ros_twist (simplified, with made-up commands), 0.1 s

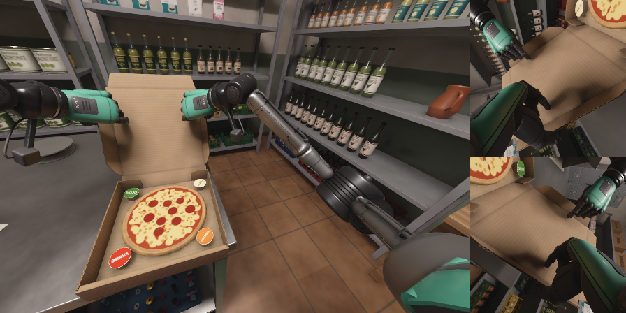R 678 -93 1053, 84 -11 -54, 8 99 -8, 23, tips 15 17 124, 16 65 124, 7 43 66, -10 40 59, -21 40 53. L 684 143 1056, 84 6 -53, -4 100 5, 28, tips 17 -13 125, 16 -68 124, 7 -44 66, -9 -40 59, -21 -40 54. Base. Head -20 25. Camera 171 -31 1256, 76 -31 -58, -34 -94 6

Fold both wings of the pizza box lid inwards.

right_twist: {linear: {x: -0.007, y: 0.067, z: -0.005}, angular: {x: -0.17, y: -0.04, z: -0.32}}
right_gripper: {position: 0.025}
right_thumb: {thumb_x: -0.003, thumb_y: -0.012, thumb_z: 0.003}
right_index: {index_x: -0.003, index_y: 0.021, index_z: 0.002}
right_middle: {middle_x: 0.000, middle_y: -0.003, middle_z: 0.011}
right_ring: {ring_x: 0.000, ring_y: 0.000, ring_z: 0.000}
right_little: {little_x: 0.000, little_y: 0.000, little_z: 0.000}
left_twist: {linear: {x: -0.015, y: -0.074, z: 0.000}, angular: {x: 0.20, y: -0.04, z: 0.36}}
left_gripper: {position: 0.016}
left_thumb: {thumb_x: 0.002, thumb_y: 0.011, thumb_z: 0.002}
left_index: {index_x: 0.003, index_y: -0.011, index_z: 0.001}
left_middle: {middle_x: 0.000, middle_y: 0.000, middle_z: 0.022}
left_ring: {ring_x: 0.000, ring_y: -0.005, ring_z: 0.017}
left_little: {little_x: -0.004, little_y: 0.000, little_z: 0.014}
cmd_vel: {linear: {x: 0.000, y: 0.000}, angular: {z: 0.00}}
head: {pan: 0.00, tilt: 0.00}
